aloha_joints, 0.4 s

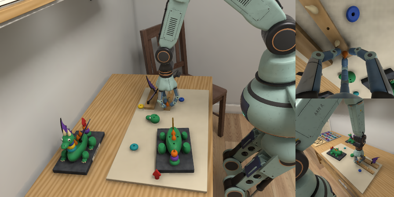R joints 1 36 119 -1 17 -119, 400 -7 40, 0 0 -100, -49 87 -1, 24, tips 0 -20 146, 17 10 146, -17 10 146. Torso joints 281. Base. Camera 243 934 684, 22 -81 -54, -98 -20 -8
[0.014, 0.632, 2.082, -0.011, 0.293, -2.085, 0.17, 0.000, -0.020, 0.146, 0.017, 0.010, 0.146, -0.017, 0.010, 0.146, 0.281, 0.000, 0.000, 0.000]

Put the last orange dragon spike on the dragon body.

[0.013, 0.630, 2.087, -0.013, 0.290, -2.082, 0.00, 0.000, -0.011, 0.143, 0.006, 0.003, 0.141, -0.006, 0.004, 0.141, 0.281, 0.000, 0.000, 0.000]
